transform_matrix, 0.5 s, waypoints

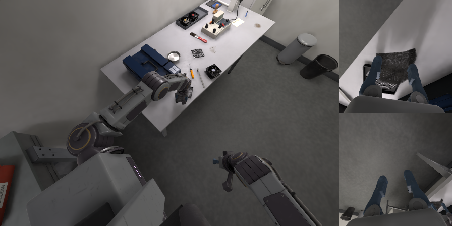R 371 -120 159, 0 0 -100, -73 68 0, 36. L 500 304 24, 0 0 -100, -61 79 0, 56. Base. Camera 194 44 736, 22 29 -93, 79 -61 0
right matrix: -0.685 -0.729 -0.001 0.371 -0.729 0.685 0.003 -0.120 -0.001 0.003 -1.000 0.159; gripper: 0.036
left matrix: -0.791 -0.612 -0.002 0.500 -0.612 0.791 0.001 0.304 0.001 0.002 -1.000 0.024; gripper: 0.056
base: 0.000 0.000 0.000

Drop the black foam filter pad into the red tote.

right matrix: -0.685 -0.729 -0.001 0.371 -0.729 0.685 0.002 -0.120 -0.001 0.003 -1.000 0.159
left matrix: -0.791 -0.612 -0.002 0.499 -0.612 0.790 0.008 0.303 -0.003 0.007 -1.000 0.009
